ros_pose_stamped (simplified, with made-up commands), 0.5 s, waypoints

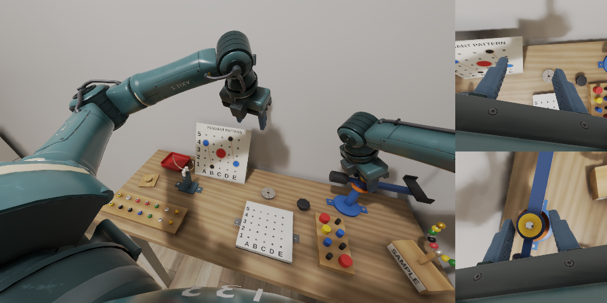R 603 -95 127, 33 -40 -85, -77 -64 0, 48. L 508 233 263, 49 1 -87, 0 -100 -1, 62. Base. Head 33 39. Camera 101 47 513, 65 42 -63, 55 -84 0
right_pose: {position: {x: 0.6034, y: -0.0947, z: 0.1271}, orientation: {x: 0.871, y: -0.411, z: 0.244, w: 0.115}}
right_gripper: {position: 0.0480}
left_pose: {position: {x: 0.5085, y: 0.2332, z: 0.2633}, orientation: {x: -0.967, y: 0.000, z: -0.254, w: 0.005}}
left_gripper: {position: 0.0619}
base: {forward: 0.0000, left: 0.0000, turn_left: 0.000}
head: {pan: 0.577, tilt: 0.681}

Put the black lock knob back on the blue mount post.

right_pose: {position: {x: 0.5970, y: -0.0857, z: 0.1723}, orientation: {x: 0.871, y: -0.419, z: 0.234, w: 0.108}}
left_pose: {position: {x: 0.5083, y: 0.2331, z: 0.2634}, orientation: {x: -0.967, y: 0.000, z: -0.254, w: 0.005}}
base: {forward: -0.0001, left: 0.0000, turn_left: 0.000}
head: {pan: 0.575, tilt: 0.681}
